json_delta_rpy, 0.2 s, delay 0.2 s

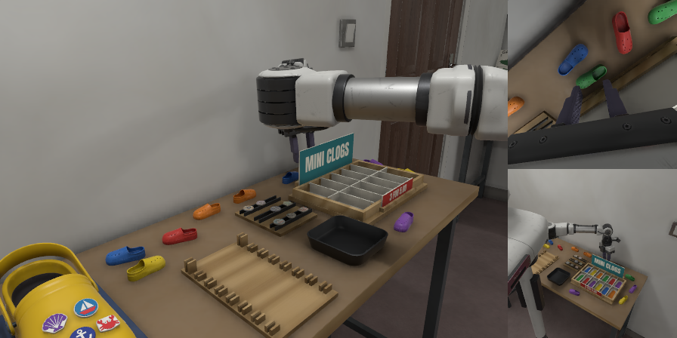R 683 -403 81, -9 -10 -99, -69 -71 13, 34. Base. Camera 403 515 385, 40 -85 -33, -91 -41 -3

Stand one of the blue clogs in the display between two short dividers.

{"arm": {"position": {"x": 5.0, "y": 1.4, "z": -1.1}, "rotation": {"roll": 1.1, "pitch": -0.5, "yaw": 17.4}}}
